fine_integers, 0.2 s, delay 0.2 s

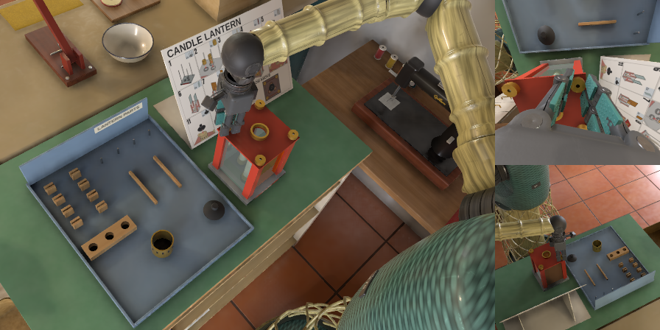R 653 -161 218, 1 0 -100, 86 -51 1, 23. Base. Camera 356 394 1056, 19 -50 -85, -79 -59 17
65288,-16066,21838,27243,15493,61,2336,0,0,0

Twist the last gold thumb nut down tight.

65448,-15853,21802,31245,2962,149,1756,5,2,2
